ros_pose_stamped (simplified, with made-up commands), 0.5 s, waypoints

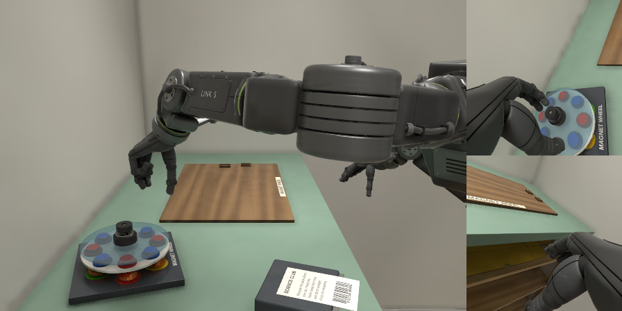R 430 -146 13, 20 29 -93, 98 -5 20, 81, tips 13 -10 103, 18 89 104, 3 90 105, -11 90 102, -24 88 86. L 420 527 180, 0 0 -100, -96 -29 0, 48, tips 13 -9 104, 20 -70 105, 6 -70 105, -8 -34 55, -18 -33 50. Base. Camera -196 848 430, 74 -61 -27, -64 -77 -1
right_pose: {position: {x: 0.4304, y: -0.1464, z: 0.0132}, orientation: {x: -0.704, y: -0.687, z: -0.177, w: 0.033}}
right_gripper: {position: 0.0806}
right_thumb: {thumb_x: 0.0125, thumb_y: -0.0104, thumb_z: 0.1033}
right_index: {index_x: 0.0177, index_y: 0.0890, index_z: 0.1043}
right_middle: {middle_x: 0.0033, middle_y: 0.0896, middle_z: 0.1053}
right_ring: {ring_x: -0.0105, ring_y: 0.0899, ring_z: 0.1022}
right_little: {little_x: -0.0237, little_y: 0.0879, little_z: 0.0858}
left_pose: {position: {x: 0.4198, y: 0.5268, z: 0.1801}, orientation: {x: -0.805, y: 0.594, z: 0.001, w: 0.002}}
left_gripper: {position: 0.0483}
left_thumb: {thumb_x: 0.0126, thumb_y: -0.0088, thumb_z: 0.1044}
left_index: {index_x: 0.0196, index_y: -0.0696, index_z: 0.1051}
left_middle: {middle_x: 0.0057, middle_y: -0.0698, middle_z: 0.1050}
left_ring: {ring_x: -0.0085, ring_y: -0.0337, ring_z: 0.0554}
left_little: {little_x: -0.0181, little_y: -0.0328, little_z: 0.0502}
base: {forward: 0.0000, left: 0.0000, turn_left: 0.000}

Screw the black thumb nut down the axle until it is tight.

right_pose: {position: {x: 0.4304, y: -0.1464, z: 0.0133}, orientation: {x: -0.703, y: -0.687, z: -0.178, w: 0.033}}
left_pose: {position: {x: 0.3864, y: 0.4977, z: 0.2021}, orientation: {x: -0.865, y: 0.501, z: 0.001, w: 0.001}}
left_gripper: {position: 0.0484}
left_thumb: {thumb_x: 0.0125, thumb_y: -0.0088, thumb_z: 0.1044}
left_index: {index_x: 0.0196, index_y: -0.0694, index_z: 0.1051}
left_middle: {middle_x: 0.0055, middle_y: -0.0705, middle_z: 0.1049}
left_little: {little_x: -0.0173, little_y: -0.0327, little_z: 0.0498}
